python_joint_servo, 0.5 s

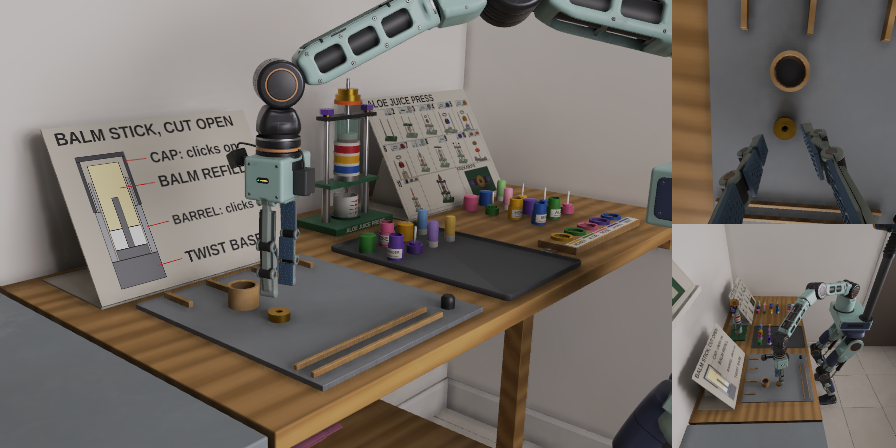R joints -37 71 20 50 -21 62 34, 506 477 75, 0 0 -100, 34 -94 0, 46. Torso joints 383. Base. Camera -265 1210 441, 65 -72 -26, -74 -67 1
arm.servo_j([-0.644, 1.231, 0.347, 0.866, -0.368, 1.088, 0.593])
arm.gripper.move(0.046)
torso.move(0.383)
base.move(0.000, 0.000, 0.000)

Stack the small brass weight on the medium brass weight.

arm.servo_j([-0.651, 1.304, 0.332, 0.843, -0.373, 1.033, 0.591])
